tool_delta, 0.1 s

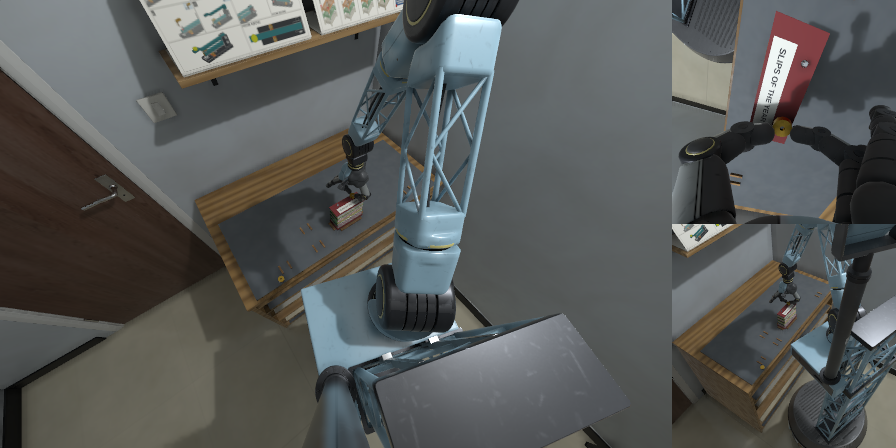R 73 790 608, 0 100 0, -77 0 64, 18, tips 0 -24 158, 30 114 166, 0 18 159, -30 114 166. Base. Camera 1736, 0 86 50, 100 0 0

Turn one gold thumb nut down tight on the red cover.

R500500501500500555485t500505498i500492505m500494497r500496502 B500500500
